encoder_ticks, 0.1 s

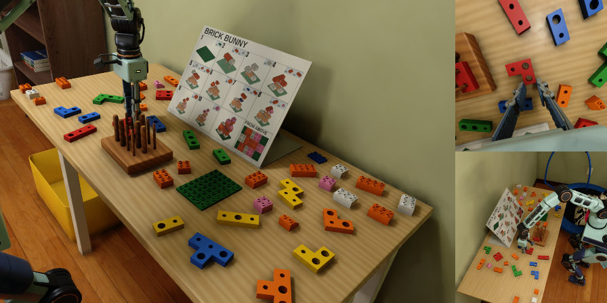R joints -27 54 18 79 -19 50 47, 488 371 29, 0 0 -100, -7 100 0, 28. Torso joints 294. Base. Camera 119 -584 539, 52 67 -53, 81 -58 7
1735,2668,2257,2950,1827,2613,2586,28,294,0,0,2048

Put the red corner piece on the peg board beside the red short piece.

1736,2664,2258,2952,1827,2614,2586,20,294,0,0,2048
